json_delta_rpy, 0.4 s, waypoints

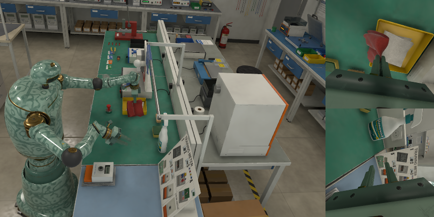R 578 -198 969, 87 0 -50, 50 -2 87, 30. L 645 315 914, 6 -1 -100, 1 100 -1, 4. Base. Camera 538 -1417 2107, 15 80 -58, 99 -12 9

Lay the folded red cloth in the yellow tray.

{"right": {"position": {"x": 0.0, "y": -0.2, "z": 0.0}}, "left": {"position": {"x": 0.0, "y": 54.5, "z": -24.8}, "rotation": {"roll": -3.3, "pitch": 1.5, "yaw": -0.2}, "grip": 0.05}, "base": {"forward": -0.1, "left": -0.1, "turn_left": 0.0}}
